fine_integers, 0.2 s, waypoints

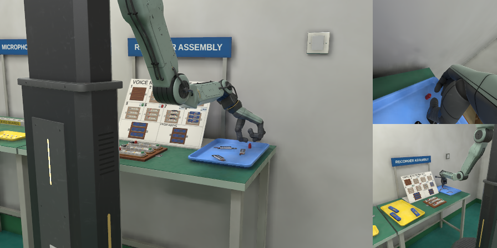R 716 -42 30, 3 -3 -100, 69 -72 5, 7, tips 22 37 129, 23 75 131, 8 52 90, -13 48 79. Base. Camera -623 -744 399, 77 60 -19, 62 -79 1
71593,-4195,2981,28723,11566,291,736,2176,3711,12875,2350,7517,13112,754,5196,8963,-1332,4827,7939,0,0,0

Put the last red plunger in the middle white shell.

71910,-4065,2470,28733,11555,297,693,2184,3749,12877,2316,7506,13100,742,5205,8984,-1332,4813,7914,-1,0,-3
